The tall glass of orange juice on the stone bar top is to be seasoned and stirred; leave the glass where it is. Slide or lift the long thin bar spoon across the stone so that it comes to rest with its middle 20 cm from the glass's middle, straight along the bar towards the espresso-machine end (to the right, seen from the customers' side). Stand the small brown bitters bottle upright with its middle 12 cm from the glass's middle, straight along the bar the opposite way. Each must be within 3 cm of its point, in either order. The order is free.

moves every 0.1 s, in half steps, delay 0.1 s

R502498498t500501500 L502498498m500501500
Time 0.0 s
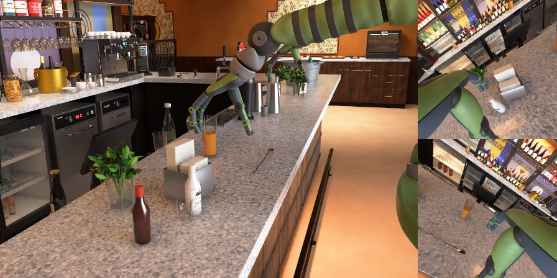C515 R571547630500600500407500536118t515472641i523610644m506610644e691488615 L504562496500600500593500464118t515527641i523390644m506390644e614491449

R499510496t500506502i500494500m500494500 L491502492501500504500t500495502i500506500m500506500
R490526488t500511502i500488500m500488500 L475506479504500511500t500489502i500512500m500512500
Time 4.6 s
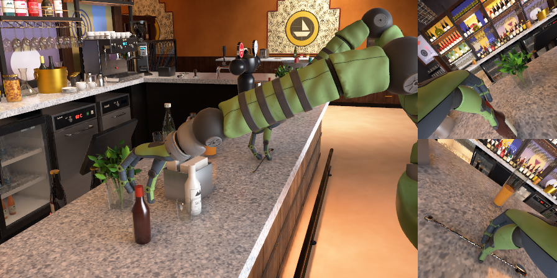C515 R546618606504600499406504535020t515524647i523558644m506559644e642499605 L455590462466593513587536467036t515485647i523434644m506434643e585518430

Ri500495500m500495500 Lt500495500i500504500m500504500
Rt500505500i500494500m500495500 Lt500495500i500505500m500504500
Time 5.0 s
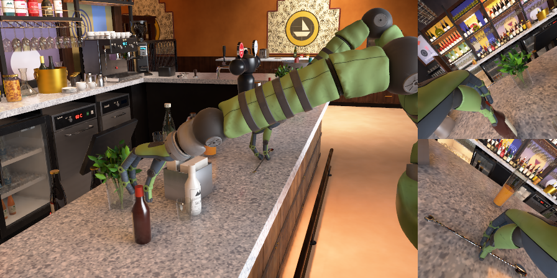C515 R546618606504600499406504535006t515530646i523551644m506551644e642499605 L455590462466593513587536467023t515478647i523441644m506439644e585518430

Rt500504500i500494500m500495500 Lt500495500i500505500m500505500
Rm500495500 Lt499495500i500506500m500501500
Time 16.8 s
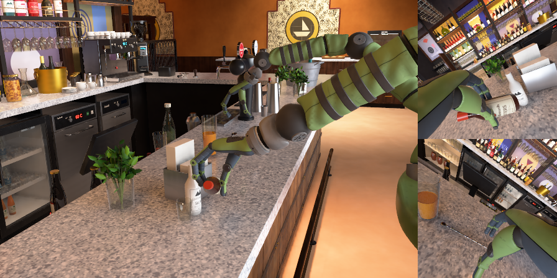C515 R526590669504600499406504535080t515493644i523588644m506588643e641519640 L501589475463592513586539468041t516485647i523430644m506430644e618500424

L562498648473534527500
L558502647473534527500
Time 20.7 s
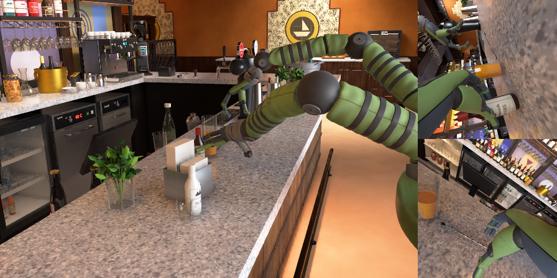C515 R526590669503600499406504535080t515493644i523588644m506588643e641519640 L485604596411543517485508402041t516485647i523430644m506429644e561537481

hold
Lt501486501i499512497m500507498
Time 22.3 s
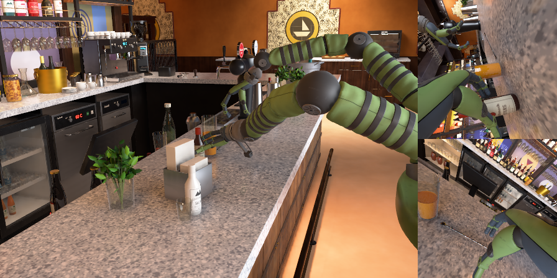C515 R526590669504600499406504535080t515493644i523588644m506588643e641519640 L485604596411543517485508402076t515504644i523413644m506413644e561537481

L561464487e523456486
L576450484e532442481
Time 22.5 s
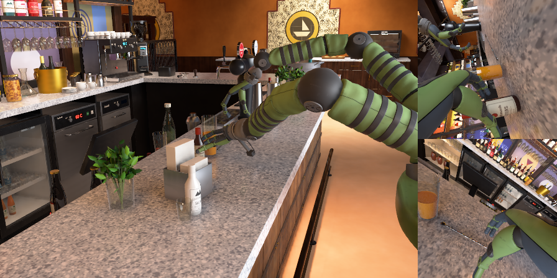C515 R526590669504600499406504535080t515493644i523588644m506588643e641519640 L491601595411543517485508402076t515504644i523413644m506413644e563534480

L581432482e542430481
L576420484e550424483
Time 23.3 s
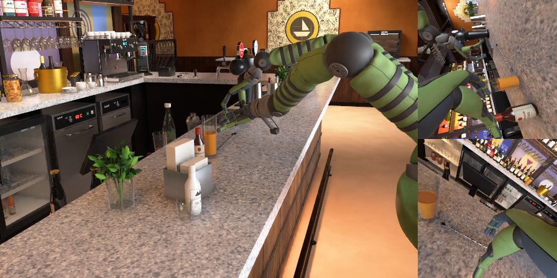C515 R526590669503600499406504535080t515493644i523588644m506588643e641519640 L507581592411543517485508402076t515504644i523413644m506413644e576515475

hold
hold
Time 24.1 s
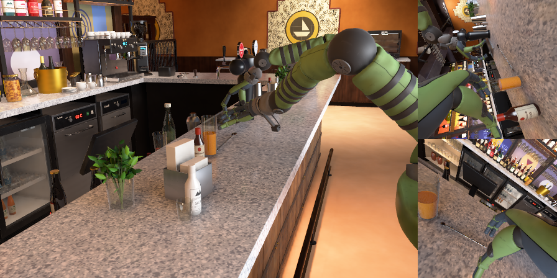C515 R526590669503600499406504535080t515493644i523588644m506588643e641519640 L507581592411543517485508402076t515504644i523413644m506413644e577514475

hold
hold
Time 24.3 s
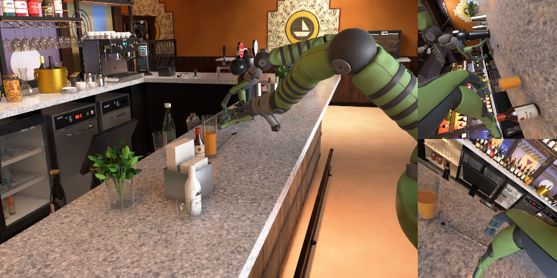C515 R526590669503600499406504535080t515493644i523588644m506588643e641519640 L507581592411543517485508402076t515504644i523413644m506413644e577514475

done
